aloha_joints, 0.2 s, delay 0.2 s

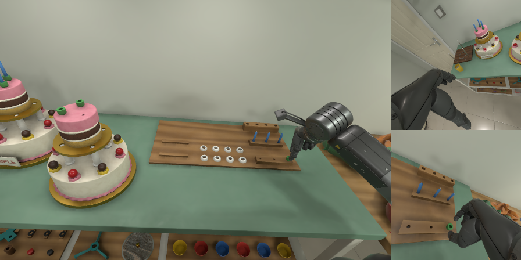R joints 141 115 -117 115 -133 90 -122, 321 -619 59, 0 0 -100, 49 -87 0, 16, tips 15 25 124, 15 69 126, 6 43 74, -10 40 66, -21 39 60. L joints 149 65 -98 94 96 -94 28, 461 371 357, 0 0 -100, -100 0 0, 96, tips 15 12 123, 21 -106 124, 4 -106 125, -13 -107 122, -28 -104 102. Torso joints 197. Base. Head -35 30. Camera 138 -52 476, 63 -50 -59, -57 -82 8
[2.604, 1.139, -1.718, 1.637, 1.679, -1.640, 0.494, 1.00, 0.015, 0.012, 0.123, 0.021, -0.106, 0.124, 0.004, -0.106, 0.125, -0.013, -0.107, 0.122, -0.028, -0.104, 0.102, 2.468, 2.006, -2.042, 2.008, -2.320, 1.572, -2.134, 0.16, 0.015, 0.025, 0.124, 0.015, 0.069, 0.126, 0.006, 0.043, 0.074, -0.010, 0.040, 0.066, -0.021, 0.039, 0.060, 0.197, 0.000, 0.000, 0.000, -0.608, 0.519]

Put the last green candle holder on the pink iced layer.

[2.604, 1.140, -1.718, 1.637, 1.679, -1.640, 0.494, 1.00, 0.015, 0.012, 0.123, 0.021, -0.106, 0.124, 0.004, -0.106, 0.125, -0.013, -0.107, 0.122, -0.028, -0.104, 0.102, 2.441, 2.014, -2.082, 1.999, -2.342, 1.512, -2.108, 0.11, 0.015, 0.029, 0.124, 0.015, 0.064, 0.125, 0.006, 0.043, 0.075, -0.010, 0.040, 0.066, -0.021, 0.040, 0.060, 0.197, 0.000, 0.000, 0.000, -0.608, 0.519]
